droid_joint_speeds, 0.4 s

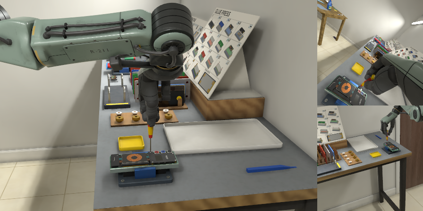R joints 35 29 67 43 -103 -95, 593 -185 138, 5 9 -99, 37 92 10, 0, tips 22 45 149, 31 67 150, 8 62 149, -14 51 70. Torso joints 824. Base. Camera 245 -788 425, 49 80 -35, 85 -52 0

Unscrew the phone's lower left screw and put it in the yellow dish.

[-0.15, 0.50, -0.89, -0.30, -0.32, -1.05, 1.00, 0.000, 0.000, 0.000, 0.000, 0.000, 0.000, 0.000, 0.000, 0.000, 0.000, 0.000, 0.000, 0.000, 0.000, 0.000, 0.000]
